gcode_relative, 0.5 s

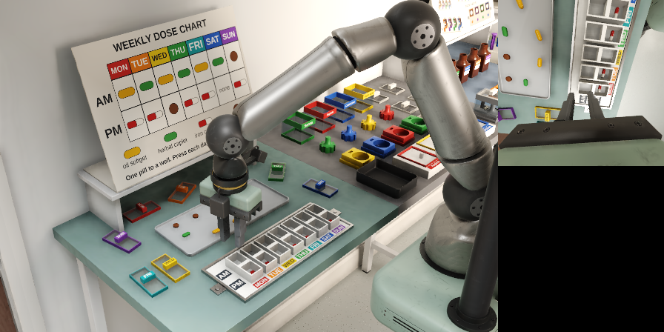R 318 407 924, 0 -2 -100, -98 -22 0, 24. Base. Camera -356 1006 1616, 62 -60 -51, -70 -72 -1

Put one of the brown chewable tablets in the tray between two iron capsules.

G91 G1 X134.8 Y5.1 Z1.5 A-4.2 B-1.0 C38.0 S24.0
